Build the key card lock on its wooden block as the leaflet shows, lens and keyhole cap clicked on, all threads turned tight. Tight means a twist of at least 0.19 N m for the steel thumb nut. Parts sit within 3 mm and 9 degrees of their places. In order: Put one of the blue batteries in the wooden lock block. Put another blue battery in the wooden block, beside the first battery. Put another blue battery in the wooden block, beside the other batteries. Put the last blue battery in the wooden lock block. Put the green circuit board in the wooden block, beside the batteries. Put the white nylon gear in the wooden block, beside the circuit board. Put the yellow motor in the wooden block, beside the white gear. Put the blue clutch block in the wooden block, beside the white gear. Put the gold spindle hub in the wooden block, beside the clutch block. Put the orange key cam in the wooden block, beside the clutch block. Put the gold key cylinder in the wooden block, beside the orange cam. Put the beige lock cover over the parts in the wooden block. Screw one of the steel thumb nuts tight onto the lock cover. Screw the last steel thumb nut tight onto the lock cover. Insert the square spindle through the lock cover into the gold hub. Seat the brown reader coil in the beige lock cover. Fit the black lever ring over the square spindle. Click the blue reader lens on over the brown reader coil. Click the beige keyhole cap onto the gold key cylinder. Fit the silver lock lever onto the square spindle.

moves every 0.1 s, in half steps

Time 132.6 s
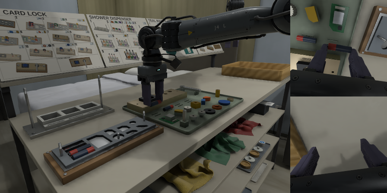C517 R621519529500600500427500432094e687420523 L502557408500600500427500432049e577492359

L429500424
L431500422
L429498421
L429500421
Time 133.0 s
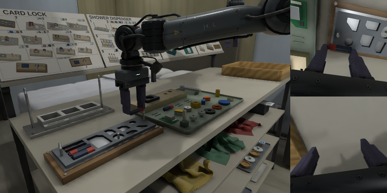C517 R621519529500600500427500432094e687420523 L486557390500600500427500432049e571491360

L431500422
L429500424
L428500422
L429498421
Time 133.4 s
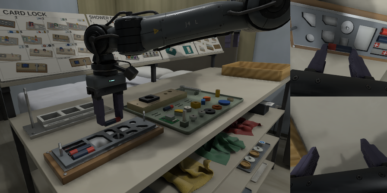C517 R621519529500600500427500432094e687420523 L469558371500600500427500432049e558489359

L431498422
L432500424
L436500429
L454506447
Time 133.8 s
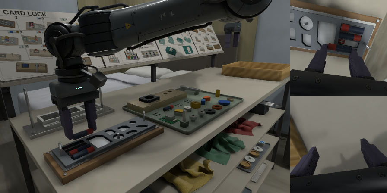C517 R621519529500600500427500432094e687420523 L454558355500600500427500431049e543484354

L473516470
L490518488
L497514497e495498504
hold
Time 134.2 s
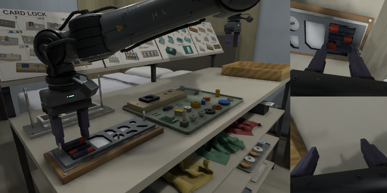C517 R621519529500600500427500432094e687420523 L452561352500600500427500431049e538481353

hold
hold
hold
hold
L500506500
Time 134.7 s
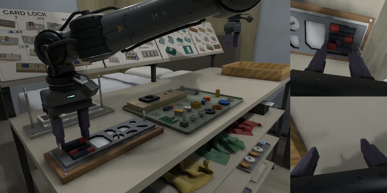C517 R621519529500600500427500432094e687420523 L452561352500600500427500431049e539481353

L500510500500498500500
L500512500
L500510500
L500506500
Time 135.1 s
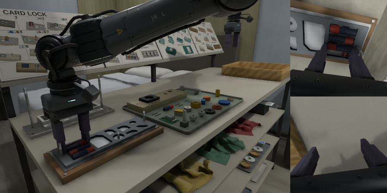C517 R621519529500600500427500432094e687420523 L452564352500600500428500431049e538481353

hold
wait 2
L502500499500500500510
L500500500500500500507
hold
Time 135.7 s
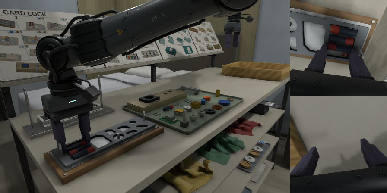C517 R621519529500600500427500432094e687420523 L452564352500600500428500431049e538481353

L500500500
hold
hold
L500494500
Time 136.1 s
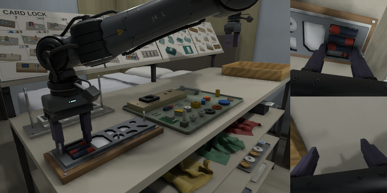C517 R621519529500600500427500432094e687420523 L452564352500600500428500431056e538481353

L500482500
L500462500
L500440500
L511438514
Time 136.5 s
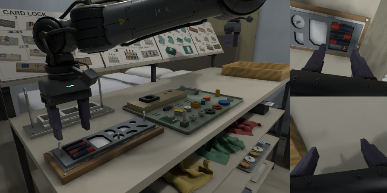C517 R621519529500600500427500432094e687420523 L452553352500600500428500431056e541482353

L532450536
L554470556
L569488570
L574498577502500499503
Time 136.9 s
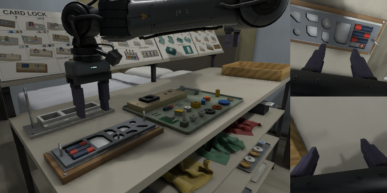C517 R621519529500600500427500432094e687420523 L462548363500600500428499431056e553488358

L575502578
L572502578
L572502578
L574502577499502498503
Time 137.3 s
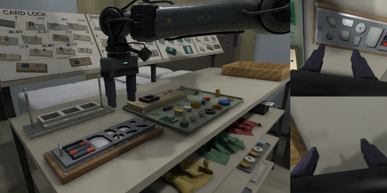C517 R621519529500600500427500432094e687420523 L479548380500600500428500431059e567491361

L574502577
L571500576
L571500576
L573500575
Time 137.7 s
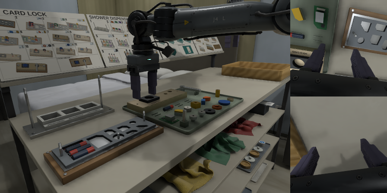C517 R621519529500600500427500432094e687420523 L497548400500600499427500431059e577492359

L573500575
L573502575
L571502576
L563512567
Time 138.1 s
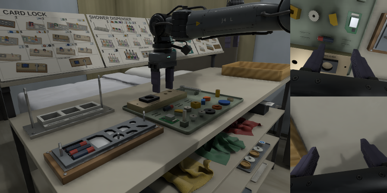C517 R621519529500600500427500432094e687420523 L513548417500600499427500431059e580492356

L546534550
L529552528
L510556512
L503550503
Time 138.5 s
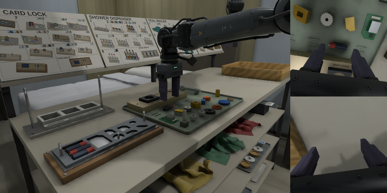C517 R621519529500600500427500432094e687420523 L518559422500600499427500431059e579492356

L500538500
L500522500
L500508500
hold
hold
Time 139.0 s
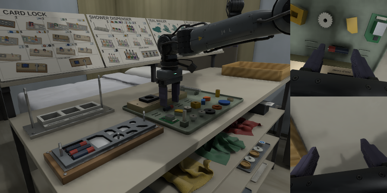C517 R621519529500600500427500432094e687420523 L518564422500600500427500431059e579492357

L500510500501502502500
L500522500501504502500
L502524499
L500520500500500500481
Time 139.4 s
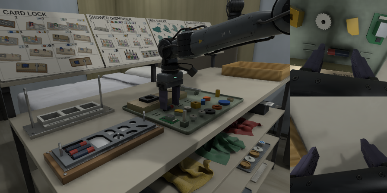C517 R621519529500600500427500432094e687420523 L519567422500600500426500433059e579492357

L500512500500500500500
hold
hold
hold
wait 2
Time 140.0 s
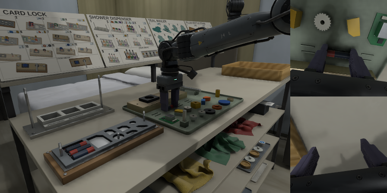C517 R621519529500600500427500432094e687420523 L519569422500600500426500433049e579492357

L500488500
L499472498
L493452495500498500500
L486438486500494500500
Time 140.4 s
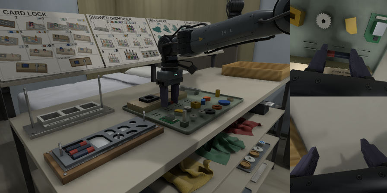C517 R621519529500600500427500432094e687420523 L518564422500600500426500433049e580492356

L469438471500478500500
L453450456500460500500
L447472448499444498500
L445488447499432498500
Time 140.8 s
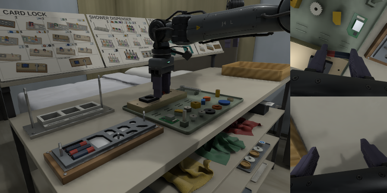C517 R621519529500600500427500432094e687420523 L509552413500600500449500414049e580492357

L447496448500428500500
L448500450498426501500
L448502450498426501500
L448500450498428501500
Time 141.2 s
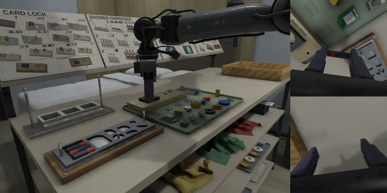C517 R621519529500600500427500432094e687420523 L497552401500600500503500400049e576492358

L448498450500428500500
L448498450500428500500
L448500450500428500500
L448500450498428501500
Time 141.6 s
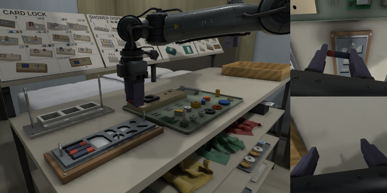C517 R621519529500600500427500432094e687420523 L486552390500600501556500417049e569491361

L448500450498428501500
L448500450500428500500
L449498451500428500500
L449498451498428501500
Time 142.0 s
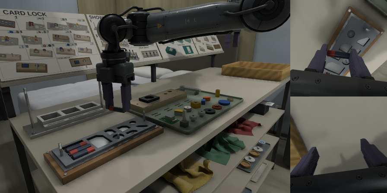C517 R621519529500600500427500432094e687420523 L474552379500600500592500461049e560489364

L448500450500428500500
L448500450500428500500
L448498450499428498500
L448498450497428500500
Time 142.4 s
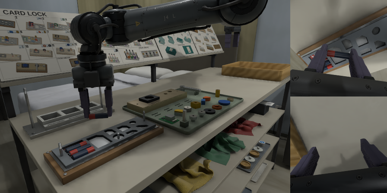C517 R621519529500600500427500432094e687420523 L463552367501600500599499517049e547485367

L448498450498428501500
L449502451500432500500
L457518458500446500500
L468532467498464501500
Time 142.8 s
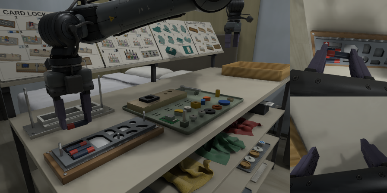C517 R620519529500600500427500432094e687420523 L451553357501600501578499562049e532476370

L484538484498482501500
L495534497
L500524500
L500514500
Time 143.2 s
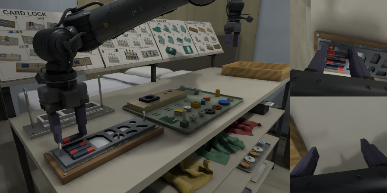C517 R621519529500600500427500432094e687420523 L449560355500600500573500569049e527473370

hold
hold
hold
hold
hold
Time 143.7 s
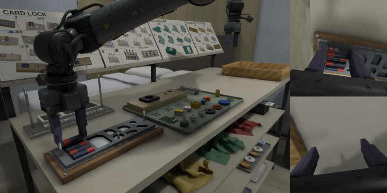C517 R621519529500600500427500432094e687420523 L449561355500600500573500568049e527473370

L500506500
L500510500500502500500
L500512500
L500512500
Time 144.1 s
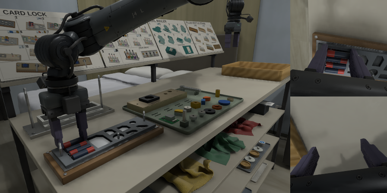C517 R621519529500600500427500432094e687420523 L449563355500600500574500568049e526472369

hold
L498502501
hold
hold
hold
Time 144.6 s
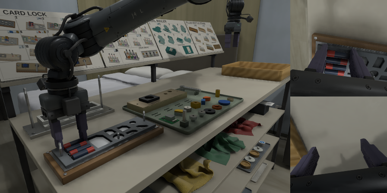C517 R621519529500600500427500432094e687420523 L449564355500600500574500568049e526472369

hold
L500500500500500500510
L500500500500500500507
hold
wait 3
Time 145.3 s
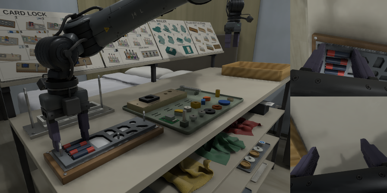C517 R621519529500600500427500432094e687420523 L449564355500600500574500568059e526472369

L500492500
L502480499
L511464504500504500500
L524446514500508500500
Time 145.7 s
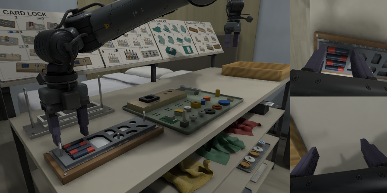C517 R621519529500600500427500432094e687420523 L450559355500600500574500567056e529474370

L543450530500518500500
L560470541502534499500e574546486
L571490548500544497500
L572500547499548498500
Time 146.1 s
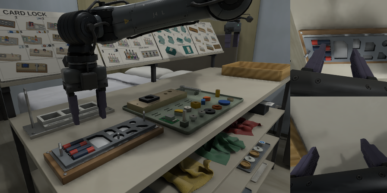C517 R621519529500600500427500432094e687420523 L462552363500600500588500548056e544483368

L570500546500550500482
L568502545502550499500
L570502543500550497500
L568500545502548499500
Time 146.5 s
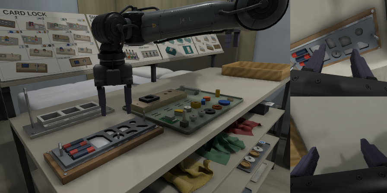C517 R621519529500600500427500432094e687420523 L475552372500600500599500517056e560489363

L568500545500548500500
L568502545500548500500
L567502543502548499500
L567500543502548499500
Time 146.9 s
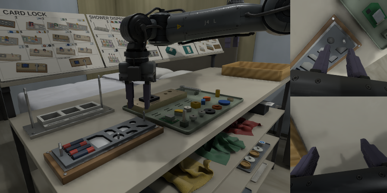C517 R621519529500600500427500432094e687420523 L493552383500600500597500474038e573491358

L567500543500548500500
L567502543500548500500
L565504544500548500500
L567506546500546500500
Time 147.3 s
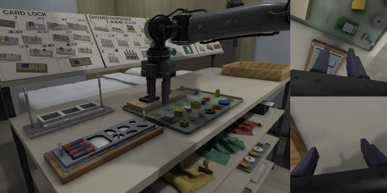C517 R621519529500600500427500432094e687420523 L508552393499600500580500441038e582491352

L555520535502536499500
L531544519502518499500
L513552510
L504540505500500500500
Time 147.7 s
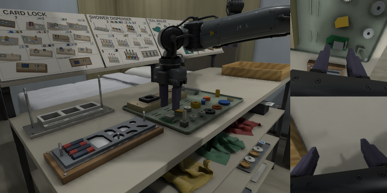C517 R621519529500600500427500432094e687420523 L516560398500600500569500428038e590491356

L500524500
hold
hold
hold
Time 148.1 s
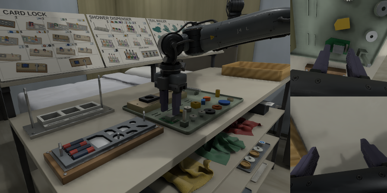C517 R621519529500600500427500432094e687420523 L516563398500600500569500428038e591491358

L498510501500502500500
L498520501
L501522502500502500500
L500520500
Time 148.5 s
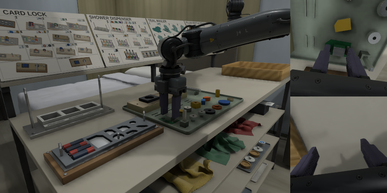C517 R621519529500600500427500432094e687420523 L516566398500600500568500427038e591491361

L500512500
hold
hold
L500500497500500500478
